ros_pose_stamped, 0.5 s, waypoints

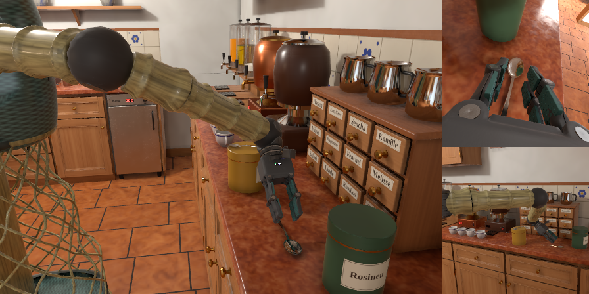R 861 -526 65, 3 -78 -63, -100 -3 -1, 36. Camera 610 -1202 495, 13 93 -35, 99 -14 -1
pose: {position: {x: 0.8613, y: -0.5260, z: 0.0649}, orientation: {x: 0.647, y: -0.629, z: 0.312, w: 0.296}}
gripper: {position: 0.0360}

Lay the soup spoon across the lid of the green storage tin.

pose: {position: {x: 0.8602, y: -0.5442, z: 0.0365}, orientation: {x: 0.637, y: -0.640, z: 0.307, w: 0.301}}
